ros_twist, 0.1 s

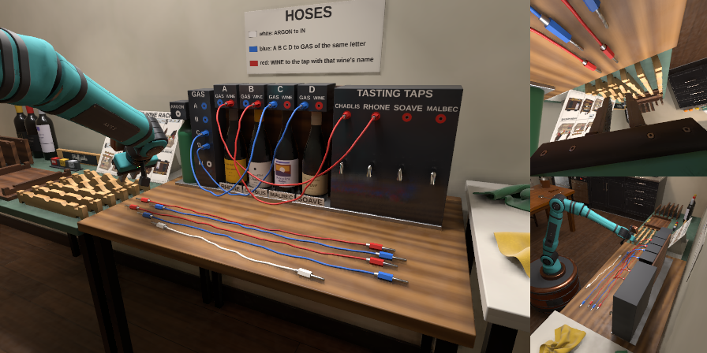R 794 390 113, 26 72 -65, -94 34 -1, 25. Camera 99 -403 427, 86 41 -32, 42 -91 -3

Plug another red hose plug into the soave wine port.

twist: {linear: {x: 0.131, y: 0.002, z: -0.123}, angular: {x: 0.03, y: 0.02, z: 0.57}}
gripper: {position: 0.025}
